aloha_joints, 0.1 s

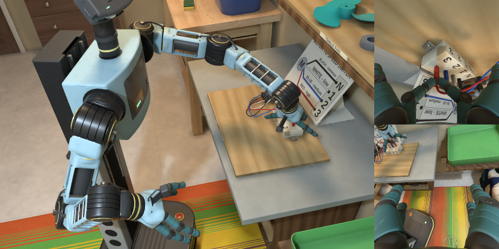R joints -22 20 65 142 -91 103 -110, 316 -366 216, 64 42 -64, 40 -90 -19, 112, tips 19 -66 131, 19 66 131, -19 66 131, -19 -66 131. L joints 79 9 -90 54 -124 91 -160, 620 149 81, 21 42 -88, -89 45 0, 112, tips 19 92 115, 19 -92 115, -19 -8 130, -19 9 130. Torso joints 699. Base. Camera 470 -852 947, -18 73 -66, 98 17 -8
[1.384, 0.157, -1.576, 0.937, -2.160, 1.596, -2.788, 1.00, 0.019, 0.092, 0.115, 0.019, -0.092, 0.115, -0.019, -0.008, 0.130, -0.019, 0.009, 0.130, -0.384, 0.347, 1.137, 2.472, -1.594, 1.791, -1.914, 1.00, 0.019, -0.066, 0.131, 0.019, 0.066, 0.131, -0.019, 0.066, 0.131, -0.019, -0.066, 0.131, 0.699, 0.000, 0.000, 0.000]

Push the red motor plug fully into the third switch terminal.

[1.369, 0.148, -1.583, 0.911, -2.165, 1.574, -2.793, 1.00, 0.019, 0.092, 0.115, 0.019, -0.092, 0.115, -0.019, 0.005, 0.124, -0.019, -0.005, 0.124, -0.382, 0.350, 1.132, 2.471, -1.598, 1.789, -1.911, 1.00, 0.019, -0.066, 0.131, 0.019, 0.066, 0.131, -0.019, 0.066, 0.131, -0.019, -0.066, 0.131, 0.699, 0.000, 0.000, 0.000]
